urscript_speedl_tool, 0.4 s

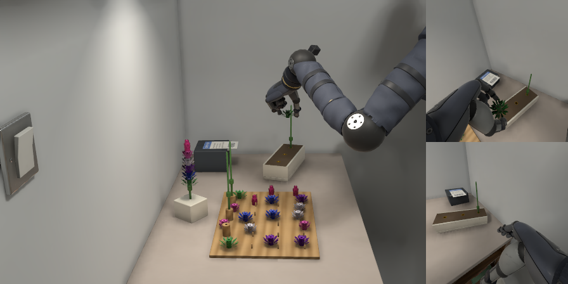R 441 548 1706, -45 86 -22, -49 -3 87, 96, tips 15 -12 123, 21 106 124, 4 106 125, -13 107 122, -28 104 102. L 204 430 1615, 27 90 33, 79 0 -61, 27, tips 14 -18 124, 15 -76 125, 6 -45 63, -10 -43 56, -22 -42 51. Camera 652, -1 30 95, 100 5 0

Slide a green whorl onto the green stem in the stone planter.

speedl(in_tool([0.000, 0.000, 0.000, 0.00, 0.00, 0.00]), a=5) # right
rq_move(0) # right
set_thumb([0.000, 0.000, 0.000]) # right
set_index([0.000, 0.000, 0.000]) # right
set_middle([0.000, 0.000, 0.000]) # right
set_ring([0.000, 0.000, 0.000]) # right
set_little([0.000, 0.000, 0.000]) # right
speedl(in_tool([0.202, -0.108, 0.073, 0.00, 0.00, 0.00]), a=5) # left
rq_move(224) # left
set_thumb([0.000, 0.000, 0.000]) # left
set_index([0.000, 0.000, 0.000]) # left
set_middle([0.000, 0.000, 0.000]) # left
set_ring([0.000, 0.000, 0.000]) # left
set_little([0.000, 0.000, 0.000]) # left
